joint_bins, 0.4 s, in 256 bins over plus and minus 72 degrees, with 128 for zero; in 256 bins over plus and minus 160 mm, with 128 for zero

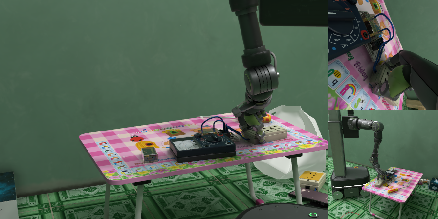R joints 93 33 -9 103 19 47 -15, 290 -420 312, -21 -26 -94, 77 -64 1, 44, tips 15 19 113, 26 79 114, 7 80 114, -12 47 56, -25 44 52. Torso joints 437. Camera -175 918 766, 47 -85 -26, -88 -47 -5

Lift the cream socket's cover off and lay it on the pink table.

129 125 132 125 160 122 122 89 129 128 128 128 128 128 128 128 128 127 129 127 128 129 127 128
